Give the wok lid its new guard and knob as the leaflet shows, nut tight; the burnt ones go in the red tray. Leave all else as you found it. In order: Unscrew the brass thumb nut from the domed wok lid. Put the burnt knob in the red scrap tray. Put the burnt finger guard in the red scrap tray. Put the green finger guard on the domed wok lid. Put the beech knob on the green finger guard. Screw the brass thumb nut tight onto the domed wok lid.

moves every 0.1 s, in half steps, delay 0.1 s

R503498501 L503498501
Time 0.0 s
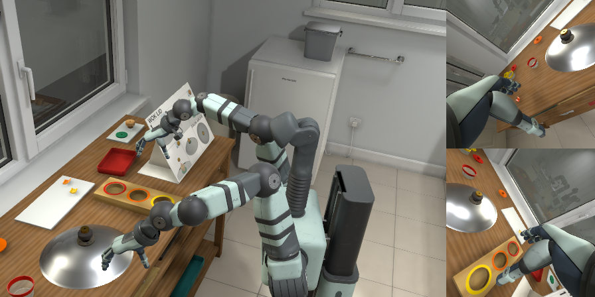C531 R457712589500600500400500506081t513490603i518589604m503590605r489590602e545667562 L457718467500600500600500493081t513510603i518411604m503410605r489410602e540668495

hold
Li501500500r500509501
Lm501500500r500536496
Li502500500m502500500r502554473
Lr502544457
Lr502521462
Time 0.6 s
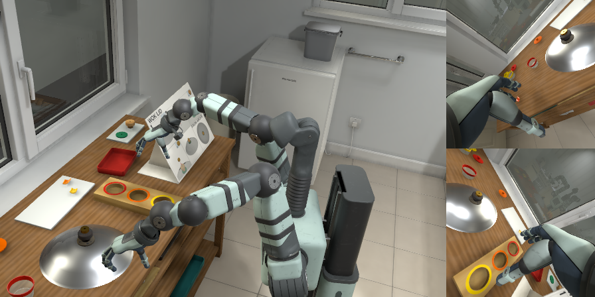C531 R457712589500600500400500506081t513490603i518589604m503590605r489590602e545667562 L457718467500600500600500493081t513510603i519411604m504411605r489446597e540668495

Lr501504480
Lr500501493
Lr500500496
Lr500499497
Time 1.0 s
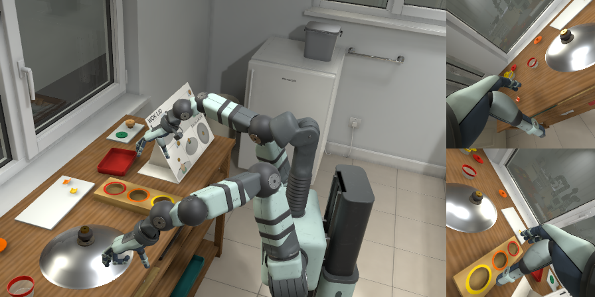C531 R457712589500600500400500506081t513490603i518589604m503590605r489590602e545667562 L457718467500600500600500493081t513511603i520411604m505411605r492467559e540668495

Ri501500500r500491501 Lr500499498
Rm501500500r500464495
Ri502500500m502500500r502446473
Rr502456456
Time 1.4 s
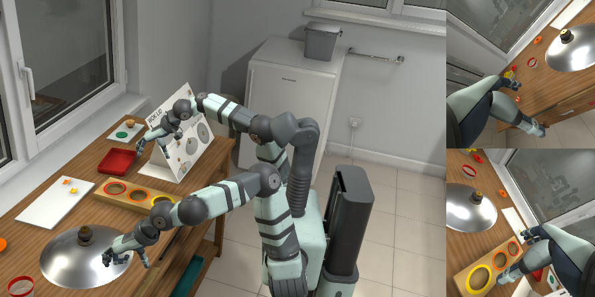C531 R457712589500600500400500506081t513490603i519589604m504590605r489566601e545667562 L457718467500600500600500493081t513511603i520411604m505411605r492466556e540668495

Rr502480460
Rr501497478
hold
Rr500500497
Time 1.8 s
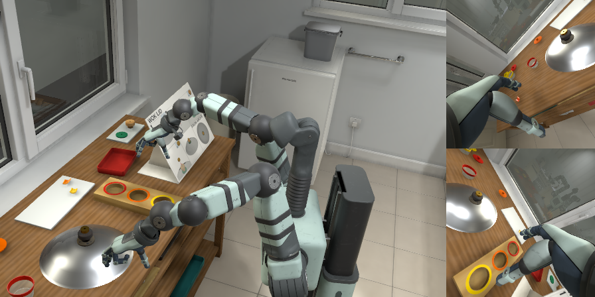C531 R457712589500600500400500506081t513489603i520589604m505590605r491534558e545667562 L457718467500600500600500493081t513511603i520411604m505411605r492466556e540668495

R502496499r500500499 L502496499
R502488499e497490499 L502488499e497488499
R503476501e497476499 L503476501e497476499
R503464501e497464499 L503462501e497464499
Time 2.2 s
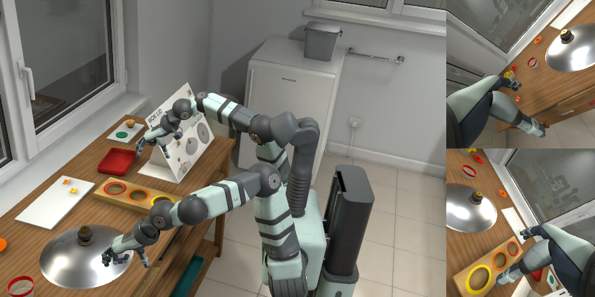C531 R457711589500600500400500506081t513489603i520589604m505590605r492534556e545665562 L457716467500600500600500493081t513511603i520411604m505411605r492466556e540665495

R503454501e498458504 L503454501e499460498
R503444501e500456507 L503444501e499456496
R503450501e499458506 L501450502e498458497
R502456499e497460502 L502456499e496460498
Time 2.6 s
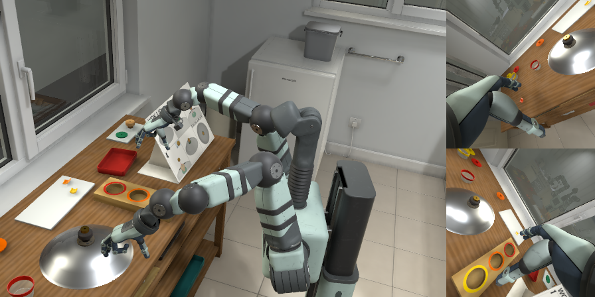C531 R457700589500600500400500506081t513489603i520589604m505590605r492534556e545656563 L457706467500600500600500493081t513511603i520411604m505411605r492466556e541656495

R500458500e496460501 L502460499e497460499
R502458499e496460501 L502458499e499458498
R503460501e497458499 L503458501e497458499
R503458501e497458499 L503458501e497458499
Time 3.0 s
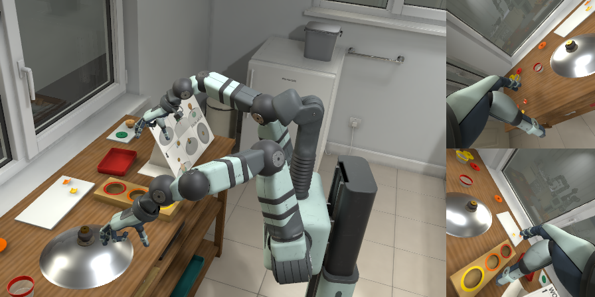C531 R457693589500600500400500506081t513489603i520589604m505590605r492534556e545649563 L456698467500600500600500493081t513511603i520411604m505411605r492466556e541649495

R503456501e497458502 L503456501e497458499
R503456501e497460502 L503456501e497460499
R503456501e497460502 L503456501e497460499
R503458501e498460501 L503460501e497460499
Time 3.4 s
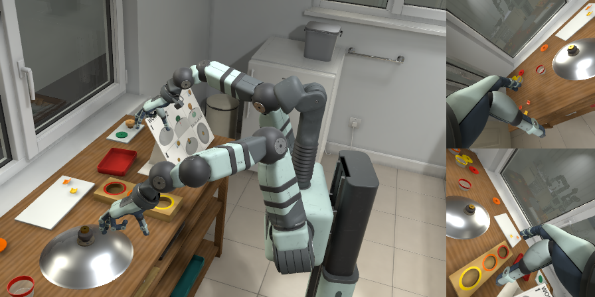C531 R457683589500600500400500506081t513489603i520589604m505590605r492534556e545638563 L457688467500600500600500493081t513511603i520411604m505411605r492466556e541638495

R503458501e497458502 L503458501e497458499
R503458501e496458501 L502458499e497458499
R503458501e496458501 L502456499e497458499
R502458499e496458501 L503458501e497458499
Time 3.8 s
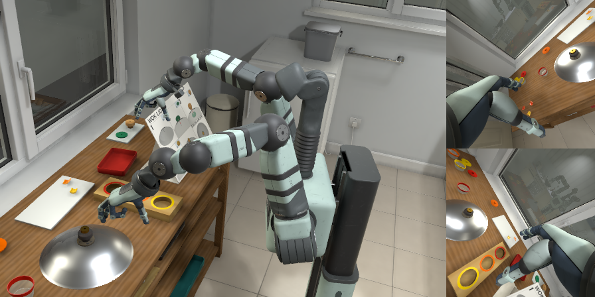C531 R457675589500600500400500506081t513489603i520589604m505590605r492534556e545631563 L457680467500600500600500493081t513511603i520411604m505411605r492466556e541631495

R502462499e496458498 L503462501e497458502
R503474501e495466496 L503474501e493466505
Re496482498 Le494482502
L501496502
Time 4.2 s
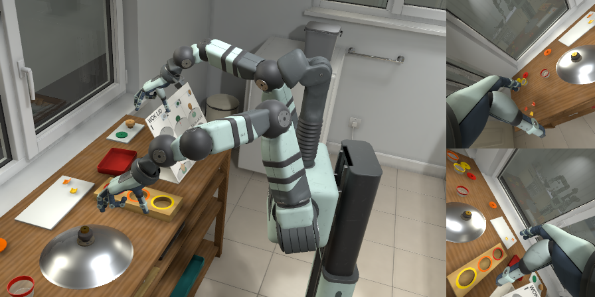C531 R457668589499600500400499506081t513489603i520589604m505590605r492534556e545623562 L457673467500600500600500493081t513511603i520411604m505411605r492466556e540623495

R502498499
hold
hold
hold
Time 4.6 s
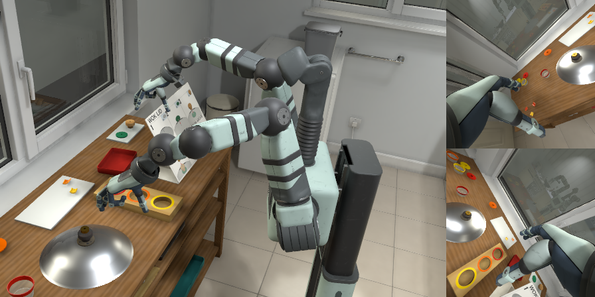C531 R457667589500600500400500506081t513489603i520589604m505590605r492534556e545622562 L456673467500600500600500493081t513511603i520411604m505411605r492466556e540622495

Le506496491
Le515488480
L503498498e521484471
Le521486471
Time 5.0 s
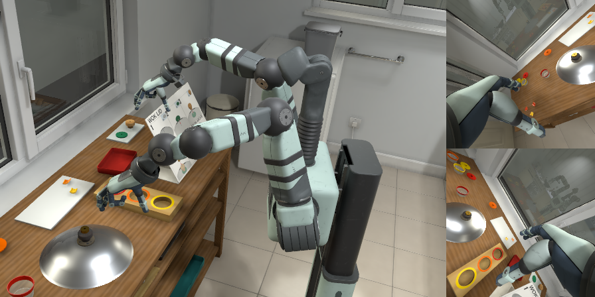C531 R457667589500600500400500506081t513489603i520589604m505590605r492534556e545622562 L456673468500600500600500493081t513511603i520411604m505411605r492466556e543620492

hold
hold
L501500502
hold
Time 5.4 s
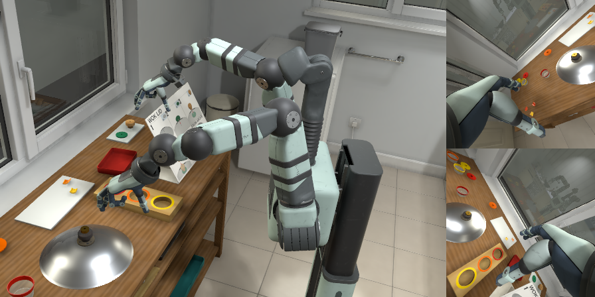C531 R457667589500600500400500506081t513489603i520589604m505590605r492534556e545622562 L457673467500600500600500493081t513511603i520411604m505411605r492466556e545619490

hold
hold
Re505496511
Re514490520
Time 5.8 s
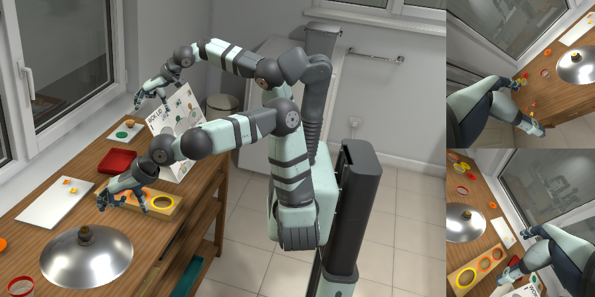C531 R457667589500600500400500506081t513489603i520589604m505590605r492534556e546622563 L456673467500600500600500493081t513511603i520411604m505411605r492466556e545620490

Re518488526
Re517488525
L503498501
hold
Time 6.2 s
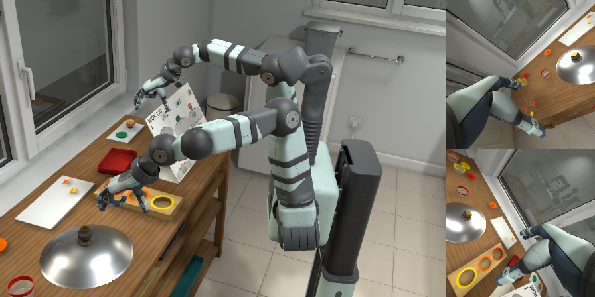C531 R457667589500600500400500506081t513489603i520589604m505590605r492534556e549620567 L457673467500600500600500493081t513511603i520411604m505411605r492466556e545619490

hold
hold
B505500499
B516499498
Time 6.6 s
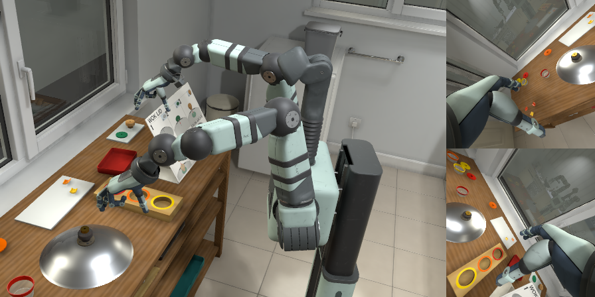C531 R457667589500600500400500506081t513489603i520589604m505590605r492534556e549620567 L456673467500600500600500493081t513511603i520411604m505411605r492466556e545619490

B528498496
B538497495
B546496494
B551496494
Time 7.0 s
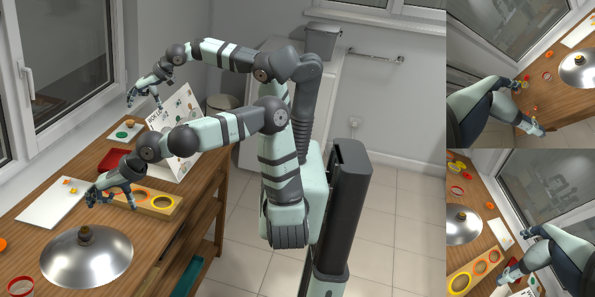C531 R446667592499600500400499507081t513489603i520589604m505590605r492534556e534620570 L444673470500600500600500492081t513511603i520411604m505411605r492466556e529619492

B551496493
B550497493
B545497494
B536497496
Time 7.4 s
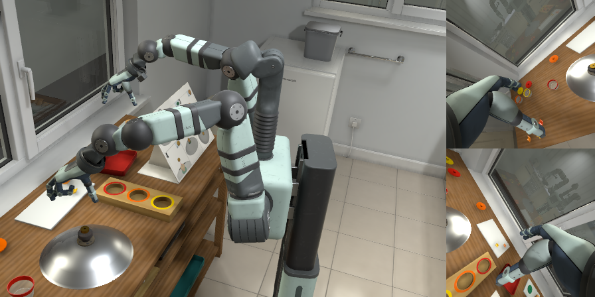C531 R427668597500600500400500509081t513489603i520589604m505590605r492534556e519620573 L423673476500600500600500490081t513511603i520411604m505411605r492466556e512619496

B525498497
B513499498
hold
hold
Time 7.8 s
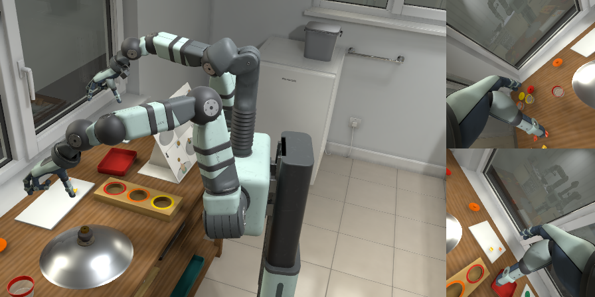C531 R416668601500600500401500510081t513489603i520589604m505590605r492534556e509619574 L411673479500600500599500489081t513511603i520411604m505411605r492466556e501619498

hold
hold
hold
hold
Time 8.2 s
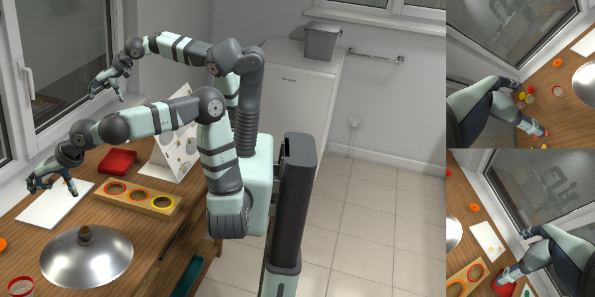C531 R417667600499600500401499510081t513489603i520589604m505590605r492534556e508620575 L412673479500600500599500489081t513511603i520411604m505411605r492466556e501619498

hold
hold
R508514490499494503500t500502501i500497501m500498500 L505510511500506500500t500498501i500505501m500502500
R505538479499488506500t500505501i500495501 L501530523500514500500t500495501i500508501m500506500
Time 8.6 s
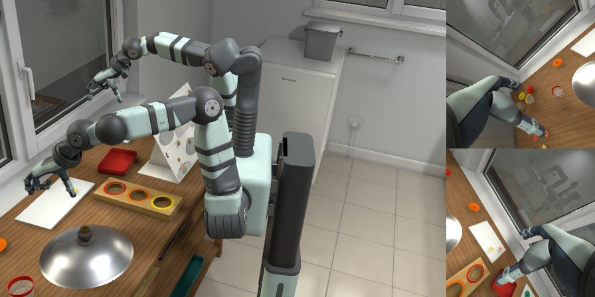C531 R417667600500600500401500510081t513489603i520589604m505590605r492534556e508620575 L411673479500600500599500489081t513511603i520411604m505411605r492466556e501619498

R503566466500478510500t500522504i499487503m500489501r500500498 L497552541500524500500t500492501i500510501m500509500
R507584457502470513500t500501500i500499500m500498500r500500499 L498564554500532500500t500490501i500510500m500510500
R512594450500468514500r500500501 L501572562500536500500t500489500i500511500m500511500
R514596449497466514500t500491498m500503499r500500501e486502512 L501572562500536500500t500489500i500511500m500511500
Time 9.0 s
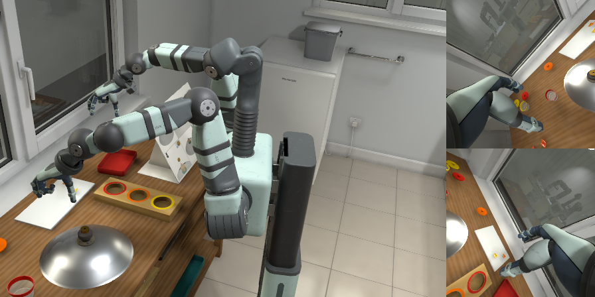C531 R417683592492600500401492492070t513500606i519582606m505584606r492534554e507621570 L411684488500600500595500470066t513501605i520424605m505421605r492466556e496621500

R512596450496466515500e481498542 L502574564500538500500t500489500i500511500m500511500
R509598450496466515500e464502546 L501576565500538500500t500489500i500510500m500511500
R509598450496466515500 L501576565500538500500t500490500i500505500m500505500e456520499
R509598450495466513500 L500574560500536500500t500497500i500503500m500505500e454520490
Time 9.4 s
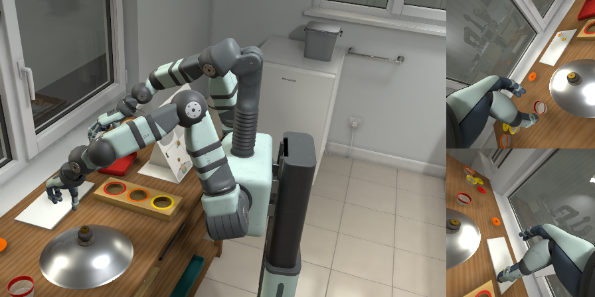C531 R419703582482598494407481468080t513493604i520585605m505586605r492534556e501622578 L411700502500600500584500445040t513488605i520437606m505434605r492466556e488625502

R511598452492466513500 L500576560500536500500t500497500m500504500e452520482
R510598454492466513500 L501574562501536502500t500496499i500504499m500503499e448524485
R509598457492466513500 L501572562501536502500t501481496i499510498m500509498r500500498e445532484
R508600458492466513500 L502574564500538500500t500499500i500499500m500501500r500500499e440540487
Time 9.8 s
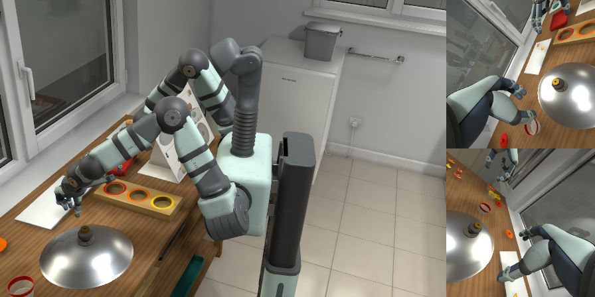C531 R420722572476596485418472450080t513493604i520585605m505586605r492534556e487628585 L410714513500600500569500427033t513484605i520439605m505438605r492466556e480628499

R507602461489466512500 L500574563500538500500i500497501r500500501
R506602467489466512500 L500574560500536500500r500500501
R507606471491466511500 L503574561500536500500
R507602478490468510500 L503570561500536500500e445560501
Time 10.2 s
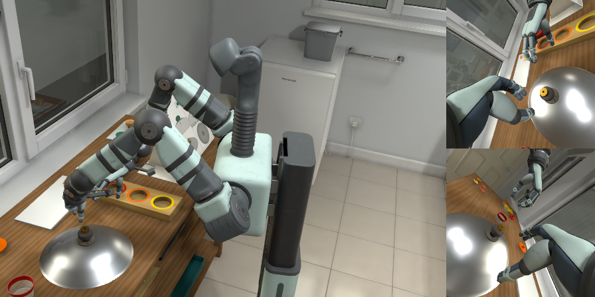C531 R421744564474592472436462434080t513493604i520585605m505586605r492534556e468648598 L410730527500600500546500411029t513481604i520440606m505440605r492466556e469637499

R504580485490474507500 L503554547500528500500e457550493
R504554492493482505500 L503536529503518501500e470538499
R504526495 L505516514
R505508497499498503500 L504504502500504500500
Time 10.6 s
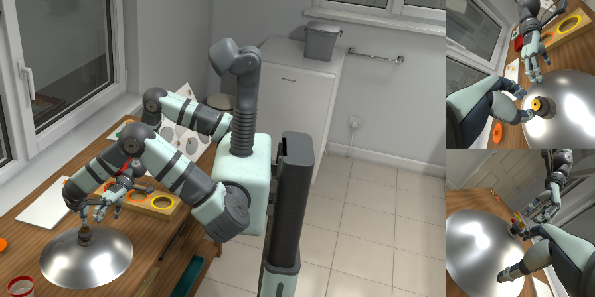C531 R421761560475589462451455425080t513493604i520585605m505586605r492534556e459670604 L409743537500600500527500404031t513483605i520439606m505439605r492466556e460647500

hold
R502498499500500500500
hold
hold
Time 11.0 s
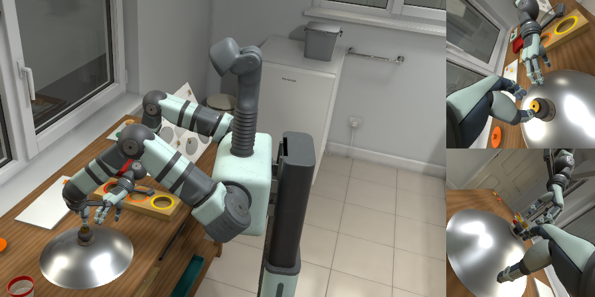C531 R422762560475589461452454425080t513493604i520585605m505586605r492534556e459672605 L410743538500600500525500403031t513483605i520439606m505439605r492466556e460648500

hold
R502496499
hold
hold
